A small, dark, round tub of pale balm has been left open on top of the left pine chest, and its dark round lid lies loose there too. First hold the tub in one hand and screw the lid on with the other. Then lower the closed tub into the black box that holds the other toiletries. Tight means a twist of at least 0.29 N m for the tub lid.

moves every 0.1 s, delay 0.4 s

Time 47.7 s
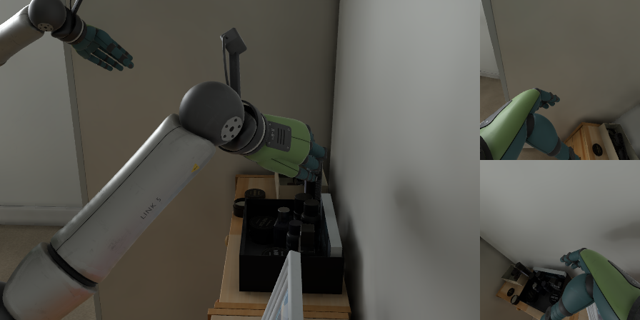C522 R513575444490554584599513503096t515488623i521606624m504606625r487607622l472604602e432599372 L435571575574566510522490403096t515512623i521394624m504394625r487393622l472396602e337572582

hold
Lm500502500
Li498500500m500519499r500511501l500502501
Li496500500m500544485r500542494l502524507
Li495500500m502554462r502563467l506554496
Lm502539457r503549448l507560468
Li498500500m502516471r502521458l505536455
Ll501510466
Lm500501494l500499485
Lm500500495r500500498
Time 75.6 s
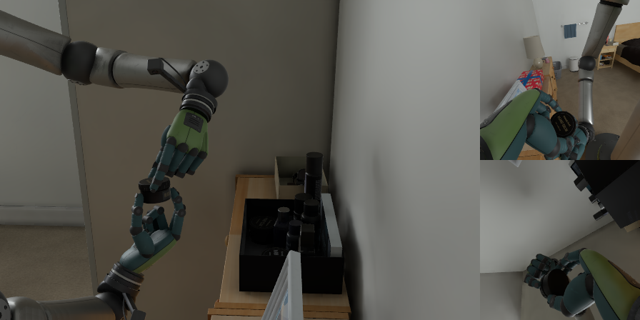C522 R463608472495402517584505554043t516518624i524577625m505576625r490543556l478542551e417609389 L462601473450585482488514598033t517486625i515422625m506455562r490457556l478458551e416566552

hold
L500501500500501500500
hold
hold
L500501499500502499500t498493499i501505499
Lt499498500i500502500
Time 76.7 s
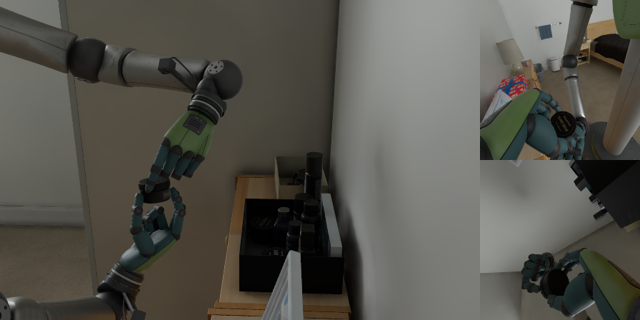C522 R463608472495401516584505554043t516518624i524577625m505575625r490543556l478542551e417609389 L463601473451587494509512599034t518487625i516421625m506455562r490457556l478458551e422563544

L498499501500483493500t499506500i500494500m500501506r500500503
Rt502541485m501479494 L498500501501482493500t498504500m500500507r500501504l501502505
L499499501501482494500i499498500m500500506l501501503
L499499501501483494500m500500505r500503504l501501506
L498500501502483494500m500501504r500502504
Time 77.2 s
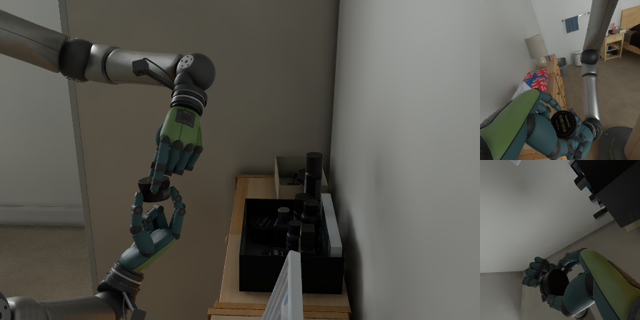C522 R463608472495402516584505554043t516518624i524577626m505576625r490543556l478542551e417609389 L462601473464591480481514597041t517491625i516416625m506456564r490457557l478459551e413566556

L498500501503483495500
L498499500503484495500m500500502r500500502l500500502
L498499499503484495500r500500502
L498500499504483495500
Rt505541485m500478492 L498500499505483496500e496500503
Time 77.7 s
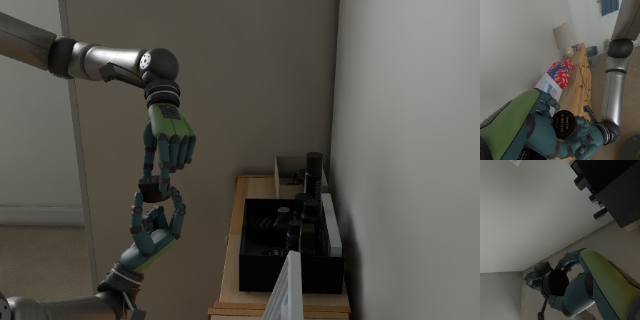C522 R463608472495402517584505554043t514519624i525577626m506576626r490543556l478542551e417609389 L462601473483595474452515586045t515494625i515413625m506457573r490460563l479461558e403566567

L499499499505483496500
L500499499505483496500
L499500498505483497500
L499500498506483498500
L500500499507483498500
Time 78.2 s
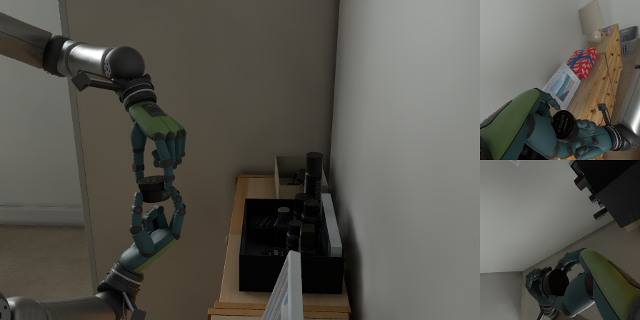C522 R463608472495402517584505554043t514519624i525577626m506576626r490543556l478542551e417609389 L462601473499598479428514568045t515494625i515413625m506456574r490460565l479461560e398566571

L500500499507483498500
Rt506541485 L500500498507483499500
L500500498508483499500
L500500498508484500500e518503478
L501500498507485500500e518501478
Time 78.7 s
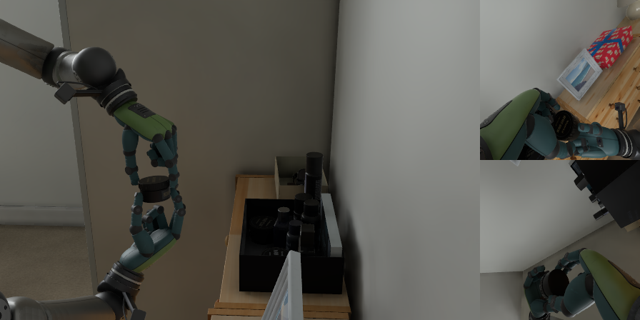C522 R463608472495402516584505554043t514518624i525576626m506576626r490543556l478542551e417609389 L462601473510599491411512543045t515494625i515413625m506456574r490460566l479461560e400572565

L501499498507486500500
L500500499505491501500
L500500500
hold
hold
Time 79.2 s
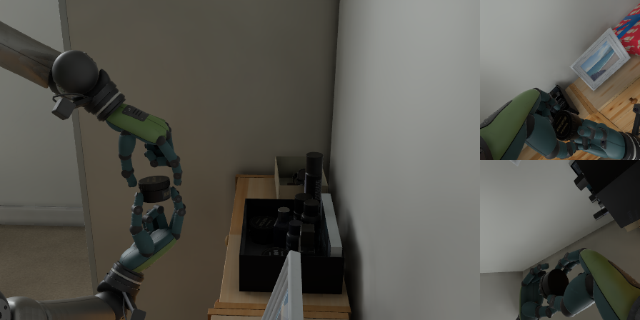C522 R463608472495401516584505554043t516518624i525577626m506576626r490543556l478542551e417609389 L462600472511599509401509514045t515494625i515413625m506456574r490460566l479461560e409576552

L500501499501500500500t500499500i500503500
L500502500t500497500i500505500
Li500505500
L500501500501502500500t500497500i500505500
L499500499501508499500t500497500i500505500
L499500500501514498500t500497500i500505500
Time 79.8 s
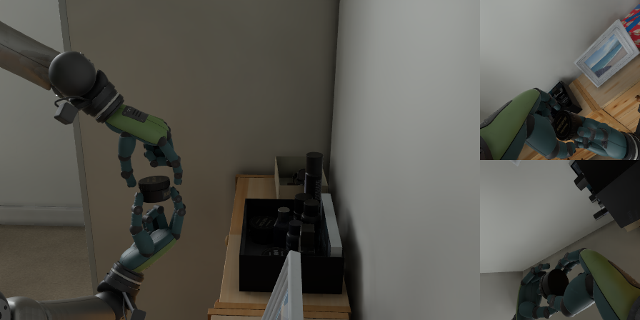C522 R463608472495402517584505554043t516518624i525577626m506576626r490543556l478542551e417609389 L462601472510599512401508511044t515494625i515413625m506456574r490460566l479461560e410576550

L499500501501517498500t500497500i500505500
L499500500501517498500t500497500i501500500
L499500500501518498500t500496500
L499500501501518498500t500491499i501511499m500500499l500500499e493488519
L499500501501518497500t500481497i502523495m500500497r500500497l501500497e493487518
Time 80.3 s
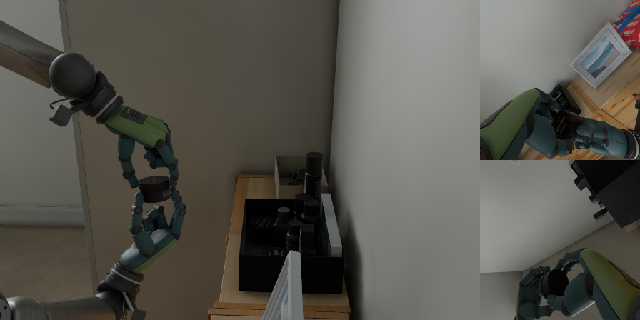C522 R463608472495402517584505554043t516518624i525577626m506576626r490543556l478542551e417609389 L462601472513598512403510522036t515490625i515421625m506456574r490460566l479461560e409574553

L499500500501518497500t500473495i503531492e493488517
L499500500501518498500m500500497r500500497l501500497
L500500501501518498500t501470494i505530492m500500497r500500497l501500498
L499500501501518498500i505529492m500500497r500500497l500500498
L499500501501517498500m500500497r500500497l500500498
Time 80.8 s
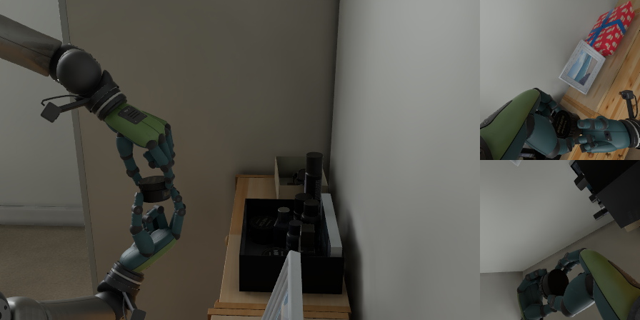C522 R463608472495402517584505554043t515518624i525576626m506576626r490543556l478542551e417609389 L462601472521597509416513553032t516487624i515423625m506456573r490460565l479461559e405569562

L499500501501518498500
L499500501501518498500t501470493m500500497r500499497l500499498
L499500501501518497500
L499500501501518497500i503530492m500500497l500499498
L500500501501518498500r499499499
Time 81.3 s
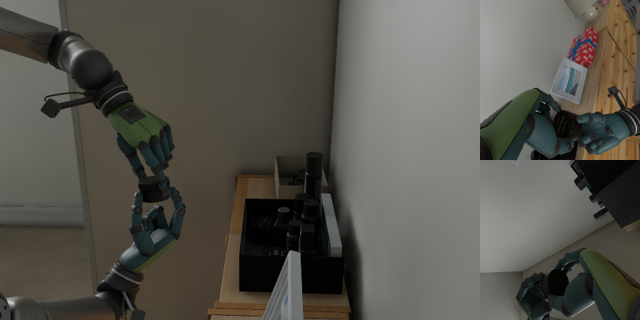C522 R463608472495402517584505554043t515518624i525576626m506576626r490543556l478542551e417609389 L462601472527596503439514578032t516487625i516424625m506456568r491460560l479461555e403562569

L500500501501518498500e507474505
L500500501501518498500t497471494m500499499r499498499l500499499e507475503
Rt511541485i496476493 L500500501501518497500
L500500501501519497500
L500500501501518498500t493471493
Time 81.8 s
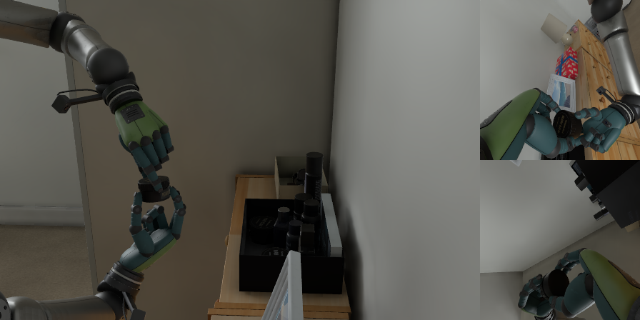C522 R463608472495402516584505554043t511518624i525576626m506576626r490543556l478542551e417609389 L461601473531595495469515594032t518486624i514424625m506456564r490459557l479459552e403552574

Rt514542485i496477494 L501499500501511498500
hold
Rt516542485 L500500499500502500500t490471493i505531491
hold
hold
